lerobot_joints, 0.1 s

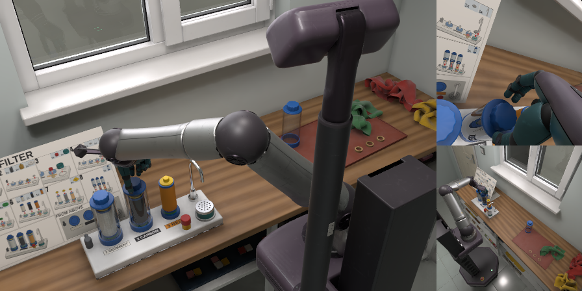R joints -81 41 -45 82 -9 58 82, 476 357 1009, -1 0 -100, 85 -53 -1, 56, tips 15 11 124, 24 82 125, 6 82 126, -10 41 63, -21 39 58. Torso joints 666. Base. Camera -507 595 1868, 70 -37 -61, -49 -87 -4
{"j1.pos": -80.8, "j2.pos": 41.3, "j3.pos": -45.1, "j4.pos": 82.3, "j5.pos": -9.1, "j6.pos": 58.0, "j7.pos": 82.4, "grip.pos": 58, "thumb_x.pos": 14.7, "thumb_y.pos": 11.4, "thumb_z.pos": 124.4, "index_x.pos": 24.1, "index_y.pos": 81.7, "index_z.pos": 125.2, "middle_x.pos": 6.1, "middle_y.pos": 82.3, "middle_z.pos": 125.6, "ring_x.pos": -10.3, "ring_y.pos": 41.1, "ring_z.pos": 63.2, "little_x.pos": -21.3, "little_y.pos": 39.5, "little_z.pos": 58.3, "t1.pos": 666.5, "forward.pos": 0.0, "left.pos": 0.0, "turn_left.pos": 0.0}

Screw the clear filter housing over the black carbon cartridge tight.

{"j1.pos": -75.4, "j2.pos": 29.9, "j3.pos": -36.3, "j4.pos": 95.4, "j5.pos": -14.6, "j6.pos": 33.2, "j7.pos": 55.5, "grip.pos": 58, "thumb_x.pos": 14.9, "thumb_y.pos": 11.3, "thumb_z.pos": 124.4, "index_x.pos": 24.1, "index_y.pos": 81.5, "index_z.pos": 125.2, "middle_x.pos": 6.1, "middle_y.pos": 82.8, "middle_z.pos": 125.5, "ring_x.pos": -10.3, "ring_y.pos": 41.1, "ring_z.pos": 65.2, "little_x.pos": -21.0, "little_y.pos": 39.3, "little_z.pos": 59.3, "t1.pos": 666.4, "forward.pos": 0.0, "left.pos": -0.1, "turn_left.pos": 0.0}
